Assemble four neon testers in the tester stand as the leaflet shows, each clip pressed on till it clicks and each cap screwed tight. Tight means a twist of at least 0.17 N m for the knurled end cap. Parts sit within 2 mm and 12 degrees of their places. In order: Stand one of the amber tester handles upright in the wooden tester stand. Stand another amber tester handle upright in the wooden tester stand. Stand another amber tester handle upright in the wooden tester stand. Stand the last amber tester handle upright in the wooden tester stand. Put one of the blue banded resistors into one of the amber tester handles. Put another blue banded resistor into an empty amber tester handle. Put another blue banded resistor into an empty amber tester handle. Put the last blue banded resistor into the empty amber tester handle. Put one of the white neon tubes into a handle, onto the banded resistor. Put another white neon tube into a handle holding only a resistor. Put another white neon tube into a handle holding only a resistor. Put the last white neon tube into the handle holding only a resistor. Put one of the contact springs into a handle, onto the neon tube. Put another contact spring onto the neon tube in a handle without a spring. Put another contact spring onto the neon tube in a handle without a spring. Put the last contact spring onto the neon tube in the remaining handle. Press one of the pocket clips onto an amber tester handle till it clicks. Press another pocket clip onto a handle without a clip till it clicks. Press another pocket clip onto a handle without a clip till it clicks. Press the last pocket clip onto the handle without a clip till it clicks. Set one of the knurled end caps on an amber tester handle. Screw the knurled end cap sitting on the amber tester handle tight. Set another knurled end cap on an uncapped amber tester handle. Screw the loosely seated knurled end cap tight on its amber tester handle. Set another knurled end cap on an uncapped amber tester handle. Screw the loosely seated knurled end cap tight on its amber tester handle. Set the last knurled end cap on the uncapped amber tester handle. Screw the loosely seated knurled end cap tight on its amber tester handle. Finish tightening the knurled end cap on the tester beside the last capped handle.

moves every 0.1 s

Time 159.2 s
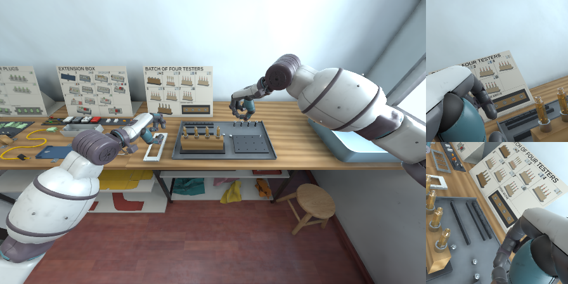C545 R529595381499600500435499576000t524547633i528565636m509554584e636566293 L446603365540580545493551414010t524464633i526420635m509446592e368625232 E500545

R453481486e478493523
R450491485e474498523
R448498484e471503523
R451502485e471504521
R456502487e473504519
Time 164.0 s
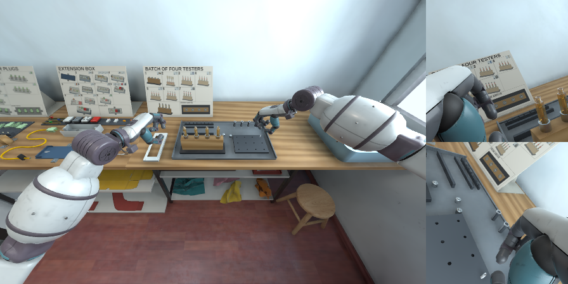C545 R564622390499600500435499576004t524540633i526576635m509554593e647571277 L446603365540580545493551414010t524464633i526420635m509446592e368625231 E500545

R500507500
hold
hold
R498505499
R496509498
R496512497
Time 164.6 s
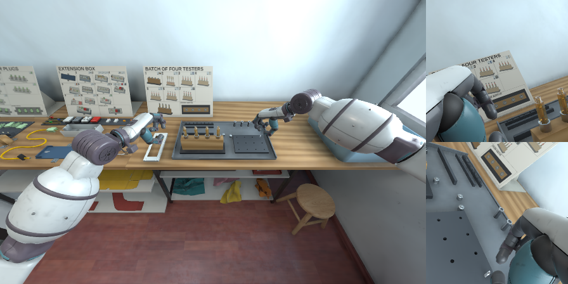C545 R564625390499600500435499576004t524540633i526576635m509554593e647573277 L446603365540580545493551414010t524464633i526420635m509446592e368625232 E500545

R498510498
R499510499
R500508500
R500505500
hold
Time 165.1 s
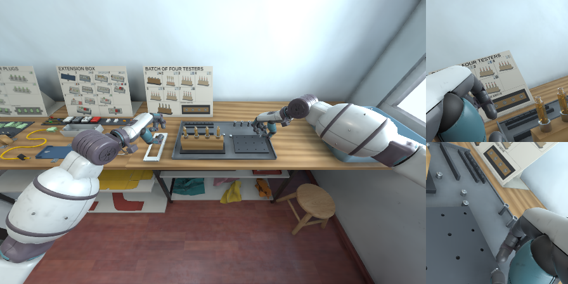C545 R563629389499600500435499576004t524540633i526576635m509554593e647575277 L446603365540580545493551414010t524464633i526420635m509446592e368625231 E500545

hold
Rt500502500i500498500
Rt500505500i501495500
hold
Rt500504500i501495500
Rt500503500i500495500
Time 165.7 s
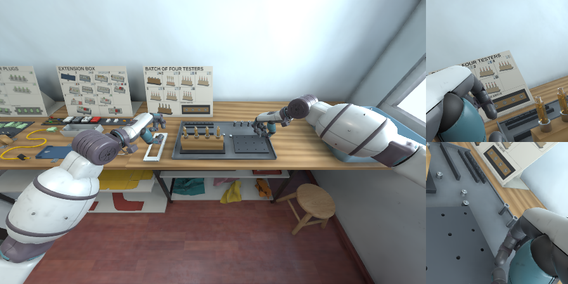C545 R563629389499600500435499576000t524546633i528570636m509554593e647575277 L446603365540580545493551414010t524464633i526420635m509446592e368625231 E500545

Rt500503500i500495500
Rt500504500i500496500
R500499500t500504500
R500498500t500500499i500499499
R500497500t501502498i501496498m500500498
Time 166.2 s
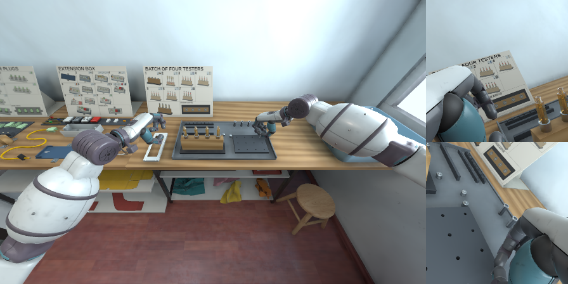C545 R563629389499600500435499576000t524548634i527567636m509554593e647575277 L446603365540580545493551414010t524464633i526420635m509446592e368625231 E500545

R500495500m500499496
R500488500
R499479500m500500496
R493467499t500503498m500500496e501487505
R485460497m500500496e499485509
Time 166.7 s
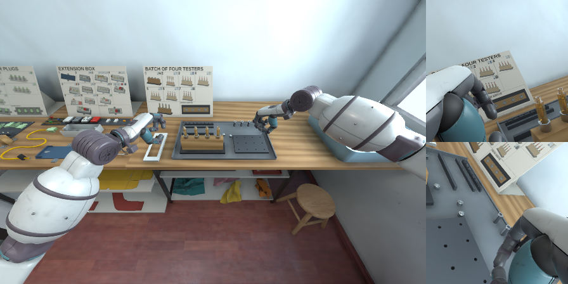C545 R561619389499600500435499576000t524547633i528566636m509554586e647572278 L446603365540580545493551414010t524464633i526420635m509446592e368625231 E500545

R471460493e495487513
R460464490m500501498
R453466489
R452468489
R452468489
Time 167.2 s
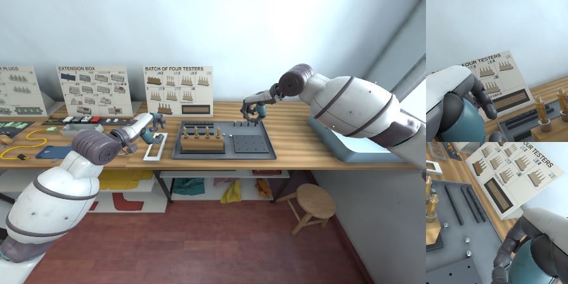C545 R543602384499600500435499576000t524547633i528566636m509555583e642567286 L446603365540580545493551414010t524464633i526420635m509446592e368625232 E500545

R451469488e480491525
R450473486e479491525
R450479484e477494524
R450489480e476500522
R453496479e478502519
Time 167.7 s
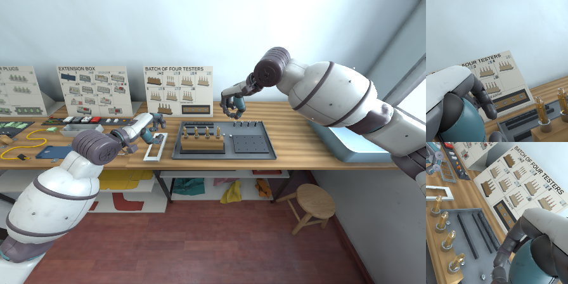C545 R516590375499600500435500576000t524547633i528566636m509555583e631564298 L446603365540580545493551414010t524464633i526420635m509446592e368625232 E500545

R462504481e482504514
R472504486
R485508492
R493511496
R499508499
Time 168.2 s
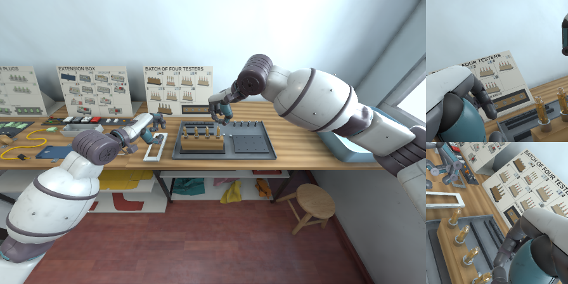C545 R506593370500600500435500576000t524547633i528566636m509555583e625567303 L446603365540580545493551414010t524464633i526420635m509446592e368625232 E500545

R500503500
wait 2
R500502500
R500504500
R500506501
R499506501
